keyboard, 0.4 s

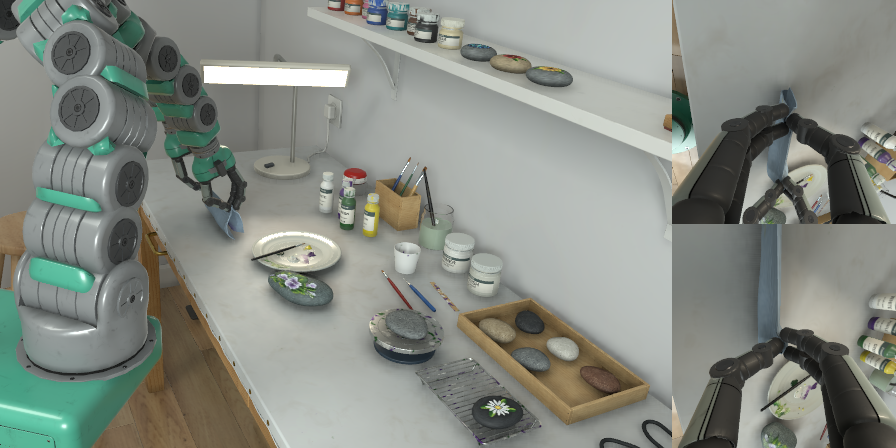R -192 617 1420, 29 92 28, 75 -40 53, 0, tips 0 -9 144, 12 4 146, -12 6 145. L -274 617 1525, 30 94 15, 77 -33 54, 0, tips 0 11 145, 12 -3 147, -12 -1 145. Camera 697, 3 42 91, 100 -7 0

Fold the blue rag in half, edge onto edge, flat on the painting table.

R> a37 f35 s26 L> a37 f34 s26
